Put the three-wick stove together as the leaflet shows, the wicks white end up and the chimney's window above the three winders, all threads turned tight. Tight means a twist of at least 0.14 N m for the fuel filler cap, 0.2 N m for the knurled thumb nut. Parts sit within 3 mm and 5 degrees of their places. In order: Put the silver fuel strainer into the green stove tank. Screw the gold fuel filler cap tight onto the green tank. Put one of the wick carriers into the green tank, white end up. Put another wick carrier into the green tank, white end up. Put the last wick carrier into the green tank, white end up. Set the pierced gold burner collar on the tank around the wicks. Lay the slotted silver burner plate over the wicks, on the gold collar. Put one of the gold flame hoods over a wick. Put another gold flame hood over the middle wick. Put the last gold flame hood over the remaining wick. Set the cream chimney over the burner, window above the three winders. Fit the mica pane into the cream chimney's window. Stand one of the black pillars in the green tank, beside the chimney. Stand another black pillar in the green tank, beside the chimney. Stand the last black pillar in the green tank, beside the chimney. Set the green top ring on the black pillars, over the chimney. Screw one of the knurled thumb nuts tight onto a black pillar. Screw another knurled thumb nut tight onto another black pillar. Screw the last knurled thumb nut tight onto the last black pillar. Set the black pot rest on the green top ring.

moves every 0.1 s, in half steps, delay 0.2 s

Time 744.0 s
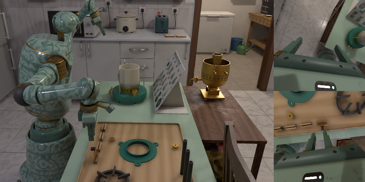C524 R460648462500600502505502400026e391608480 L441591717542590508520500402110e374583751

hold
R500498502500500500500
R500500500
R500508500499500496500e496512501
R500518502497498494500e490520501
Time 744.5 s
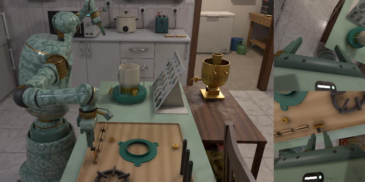C524 R459652460501600501498501400026e390609480 L441591717542590508520500402110e374583751

R500522502
R498522500500500498500
R500522500
R500520500
R500512500
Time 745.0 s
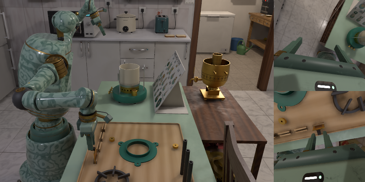C524 R459657460504600500498500400026e389613481 L441591717542590508520500402110e374583751

hold
hold
R500498500500500500474
hold
hold
hold
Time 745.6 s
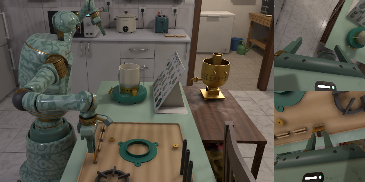C524 R460659460504600500498500400026e388613481 L441591717542590508520500402110e374583751

hold
hold
R498486500
R498472500500498498500
R501464504500490500500
R505460509500480500500
